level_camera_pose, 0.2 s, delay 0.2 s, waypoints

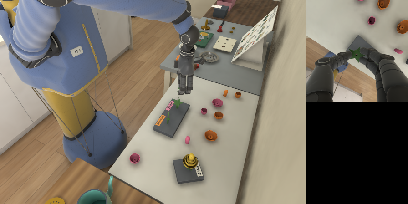R 142 617 713, 1 100 -1, 12 -1 -99, 20, tips 0 -26 177, 15 17 178, -15 17 178. Base. Camera 749, 0 70 71, 100 0 0
R535654428501600499512499401020t500500500i500500500m500500500 B500500500

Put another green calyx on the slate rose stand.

R523647409500600499512499401006t500504498i500497499m500497499 B499500500
